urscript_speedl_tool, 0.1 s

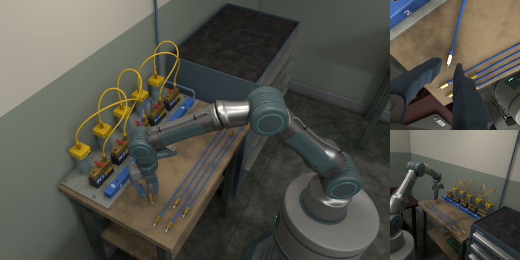R -116 988 704, 9 100 2, 96 -10 26, 30. Base. Camera 1051, 2 70 71, 100 -3 0

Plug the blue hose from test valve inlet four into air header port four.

speedl(in_tool([0.104, -0.008, 0.073, -0.28, 0.23, 0.02]), a=5)
rq_move(197)
set_base([0.000, 0.000, 0.00])
